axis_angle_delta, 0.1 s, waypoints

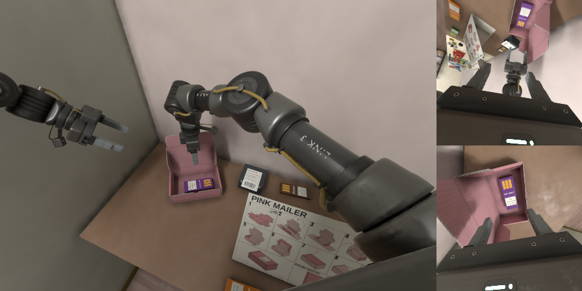R 635 -28 262, 0 0 -100, -100 3 0, 75. L 592 188 437, -3 -74 -67, 100 -4 0, 75. Base. Camera 130 -17 823, 68 -15 -72, -22 -98 0

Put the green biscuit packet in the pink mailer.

right position: -6.1 0.3 0.0; gripper: 8.0
left position: 0.0 0.0 0.0; rotation: 0.24 -0.83 -0.51 0.6
base: 0.0 0.0 0.0
